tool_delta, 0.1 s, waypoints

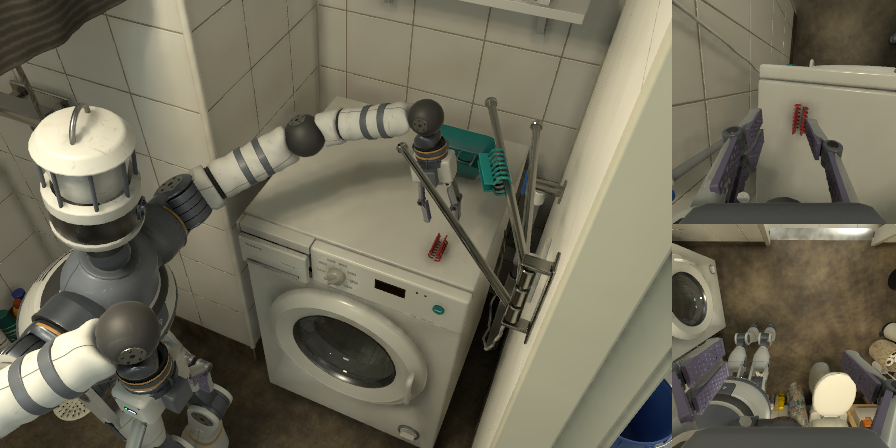R -235 794 366, 0 100 0, -42 0 -91, 120. L 212 916 885, 21 96 -19, -91 27 33, 49. Camera 1071, -1 73 68, 100 1 0

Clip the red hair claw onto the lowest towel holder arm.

R500500500500500500500 L461518549483501500500
